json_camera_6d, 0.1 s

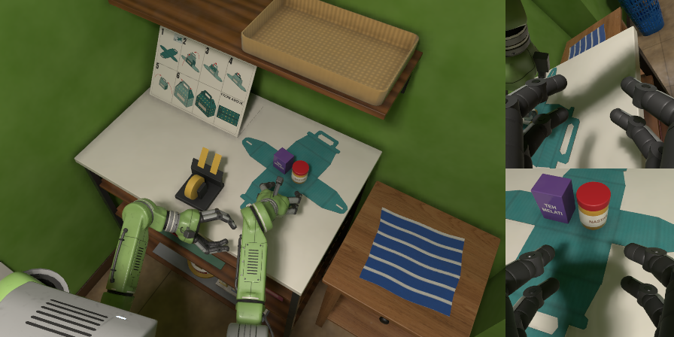R 93 81 1330, 33 -19 92, 90 34 -25, 65, tips 19 -40 146, 18 41 146, -18 40 146, -18 -40 146. L -73 188 1229, 93 25 28, -30 94 14, 51, tips 18 37 147, 18 -30 147, -18 -30 147, -18 30 147. Base. Camera 1232, -1 -57 -82
{"right": {"position": [0.093, 0.081, 1.330], "rotation": [0.269, -0.918, -0.290, 0.904, 0.345, -0.251], "gripper": 0.065, "thumb": [0.019, -0.040, 0.146], "index": [0.018, 0.041, 0.146], "middle": [-0.018, 0.040, 0.146], "ring": [-0.018, -0.040, 0.146]}, "left": {"position": [-0.073, 0.188, 1.229], "rotation": [0.233, 0.216, -0.948, -0.298, 0.944, 0.142], "gripper": 0.051, "thumb": [0.018, 0.037, 0.147], "index": [0.018, -0.030, 0.147], "middle": [-0.018, -0.030, 0.147], "ring": [-0.018, 0.030, 0.147]}, "base": [0.000, 0.000, 0.000]}

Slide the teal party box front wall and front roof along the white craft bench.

{"right": {"position": [0.066, 0.066, 1.372], "rotation": [0.381, -0.862, -0.335, 0.801, 0.488, -0.346], "gripper": 0.066, "thumb": [0.019, -0.041, 0.147], "index": [0.018, 0.041, 0.146], "middle": [-0.018, 0.041, 0.146], "ring": [-0.018, -0.041, 0.146]}, "left": {"position": [-0.100, 0.223, 1.250], "rotation": [0.076, 0.438, -0.896, -0.296, 0.868, 0.399], "gripper": 0.037, "thumb": [0.018, 0.029, 0.147], "index": [0.018, -0.024, 0.146], "middle": [-0.018, -0.024, 0.146], "ring": [-0.018, 0.024, 0.146]}, "base": [0.000, 0.000, 0.000]}
